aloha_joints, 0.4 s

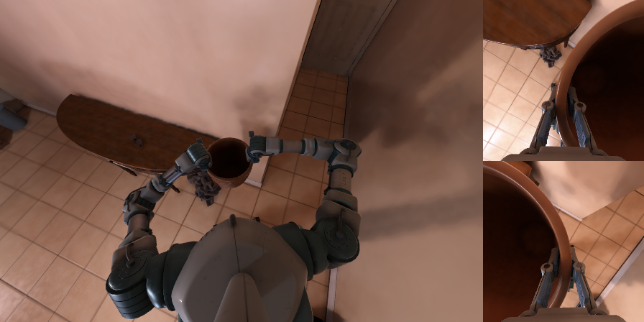R joints 77 42 -89 118 -117 82 -103, 459 -131 944, 26 4 -97, 2 -100 -3, 13. L joints 49 27 -55 116 45 -109 66, 458 99 947, 25 0 -97, 3 -100 1, 13. Torso joints 416. Base. Head -10 62. Camera 65 -12 1699, 46 -8 -89, -17 -99 0
[0.847, 0.476, -0.955, 2.022, 0.777, -1.895, 1.153, 0.14, 1.347, 0.730, -1.553, 2.060, -2.049, 1.433, -1.800, 0.14, 0.416, 0.000, 0.000, 0.000, -0.172, 1.083]

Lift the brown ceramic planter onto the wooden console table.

[0.818, 0.462, -0.943, 2.023, 0.737, -1.916, 1.124, 0.00, 1.330, 0.707, -1.559, 2.049, -2.078, 1.472, -1.786, 0.00, 0.447, 0.000, 0.000, 0.000, -0.172, 1.083]
